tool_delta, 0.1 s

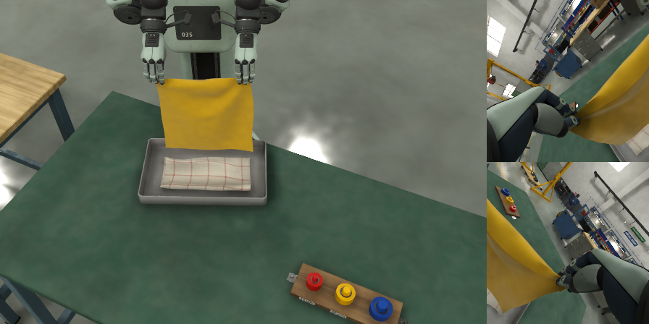R -213 845 972, 0 98 -21, -2 -21 -98, 0, tips 13 34 105, 18 43 106, 3 39 105, -11 38 102. L -3 843 969, 0 98 -21, 3 21 98, 0, tips 14 -31 103, 18 -41 105, 3 -40 106, -10 -38 102. Base. Camera 1159, 0 77 64, 100 0 0

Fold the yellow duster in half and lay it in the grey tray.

R500500500500500500501t506542471i497473484m501488491r500500500 L500500500500500500500t504463477i496525485m502514491r500500500 B500500500
